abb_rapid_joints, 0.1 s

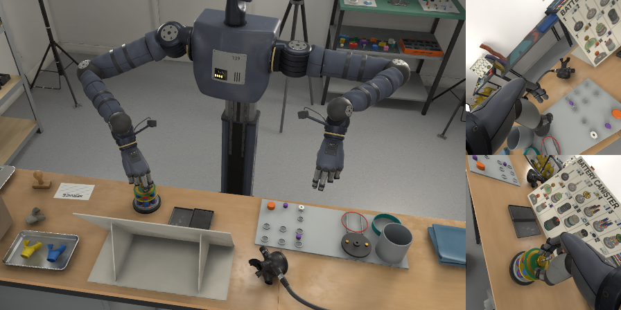R joints 52 60 -68 113 67 -50 3, 489 -191 100, -1 -1 -100, 67 74 -1, 28, tips 15 25 124, 24 68 125, 6 68 125, -10 40 64, -22 39 57. L joints 88 94 -88 128 67 -60 41, 440 379 234, 0 0 -100, -100 0 0, 31, tips 15 -24 125, 24 -70 126, 6 -70 125, -10 -40 66, -21 -39 59. Torso joints 828. Base. Camera 1375 335 1112, -73 -18 -66, -26 96 3
T_ROB_R: MoveAbsJ [52.1,59.8,-67.9,112.8,66.9,-50.2,3.0], vmax, fine, tool0;
T_ROB_R: g_MoveTo 27.9;
T_ROB_R: Set_thumb [15.2,25.0,124.3];
T_ROB_R: Set_index [23.7,67.9,125.1];
T_ROB_R: Set_middle [5.8,67.8,124.7];
T_ROB_R: Set_ring [-9.7,40.1,63.6];
T_ROB_R: Set_little [-21.6,39.2,57.1];
T_ROB_L: MoveAbsJ [87.9,93.5,-87.8,128.4,66.8,-60.3,41.0], vmax, fine, tool0;
T_ROB_L: g_MoveTo 30.8;
T_ROB_L: Set_thumb [15.4,-24.1,124.7];
T_ROB_L: Set_index [24.0,-69.8,125.7];
T_ROB_L: Set_middle [6.3,-70.0,125.2];
T_ROB_L: Set_ring [-10.2,-40.0,66.1];
T_ROB_L: Set_little [-21.1,-38.7,59.3];
Set_torso [828.0];
Set_base [0.0,0.0,0.0];

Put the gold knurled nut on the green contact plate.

T_ROB_R: MoveAbsJ [54.8,58.0,-68.4,105.2,87.4,-52.6,-29.1], vmax, fine, tool0;
T_ROB_R: g_MoveTo 27.8;
T_ROB_R: Set_thumb [15.4,24.4,124.3];
T_ROB_R: Set_middle [5.8,68.5,124.7];
T_ROB_R: Set_ring [-9.7,40.1,65.6];
T_ROB_R: Set_little [-21.6,39.2,58.9];
T_ROB_L: g_MoveTo 30.4;
T_ROB_L: Set_middle [6.2,-70.0,125.2];
T_ROB_L: Set_ring [-9.8,-40.7,66.5];
T_ROB_L: Set_little [-20.8,-38.7,59.3];
